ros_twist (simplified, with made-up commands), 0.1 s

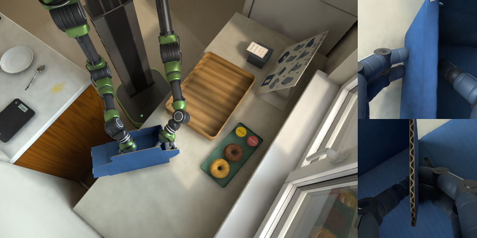R 598 -370 825, 37 -40 -84, -74 -67 0, 0, tips 0 -8 145, 12 7 145, -12 5 146. L 684 -179 836, 46 -43 -78, -39 -89 26, 30, tips 0 30 143, 12 -16 143, -12 -19 143. Base. Camera 999 -258 2120, -32 18 -93, 56 83 -3

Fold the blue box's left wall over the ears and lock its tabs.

right_twist: {linear: {x: 0.000, y: 0.000, z: 0.000}, angular: {x: 0.00, y: 0.00, z: 0.00}}
right_gripper: {position: 0.000}
right_thumb: {thumb_x: 0.000, thumb_y: 0.000, thumb_z: 0.000}
right_index: {index_x: 0.000, index_y: 0.000, index_z: 0.000}
right_middle: {middle_x: 0.000, middle_y: 0.000, middle_z: 0.000}
left_twist: {linear: {x: -0.004, y: -0.011, z: -0.004}, angular: {x: 0.42, y: -0.18, z: 0.02}}
left_gripper: {position: 0.015}
left_thumb: {thumb_x: 0.000, thumb_y: 0.011, thumb_z: 0.011}
left_index: {index_x: 0.000, index_y: 0.000, index_z: 0.000}
left_middle: {middle_x: 0.000, middle_y: 0.000, middle_z: 0.000}
cmd_vel: {linear: {x: 0.000, y: 0.000}, angular: {z: 0.00}}
